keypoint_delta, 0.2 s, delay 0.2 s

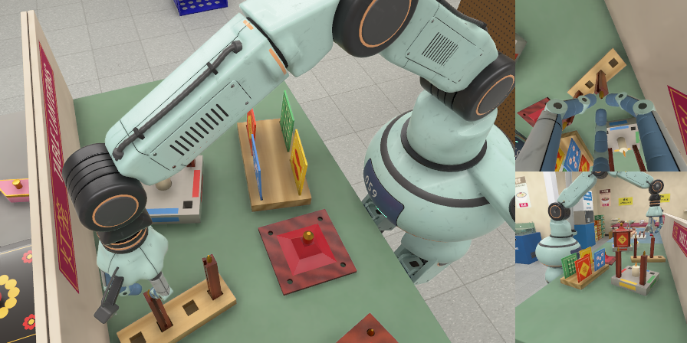R -169 627 277, -1 100 -1, -78 -1 63, 17, tips 0 -17 146, 14 8 146, -15 8 147. Base. Camera 1630, 0 78 62, 100 -1 0

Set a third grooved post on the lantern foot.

R500514501503499497496499503i500500500m500500500 B500500500
